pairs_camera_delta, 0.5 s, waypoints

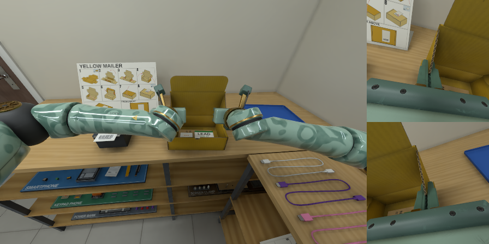R 161 -42 497, 4 -24 97, 100 4 -3, 2. L -50 -45 498, -2 -24 97, 100 -3 1, 2. Base. Head 0 37. Camera 411, 0 -80 -60

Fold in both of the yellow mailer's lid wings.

R: position x=+0 y=+23 z=+0 rotation rx=+12.2 ry=+0.1 rz=+0.0 grip=-2 | L: position x=+0 y=+23 z=+1 rotation rx=+12.1 ry=+0.1 rz=-0.1 grip=-2 | base forward=+0 left=+0 turn_left=+0.0
